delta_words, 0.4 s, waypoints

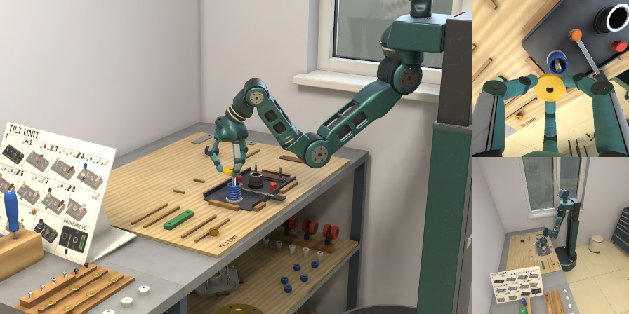R -14 724 2000, 0 100 0, 98 0 -18, 43, tips 0 -31 152, 26 15 152, -25 14 152. Base. Camera 1629, 0 33 95, 100 0 0

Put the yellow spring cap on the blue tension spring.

R right 9 down 14 away 22 tipaway 1 close 15t500512496i484491493m516491493 B500500500
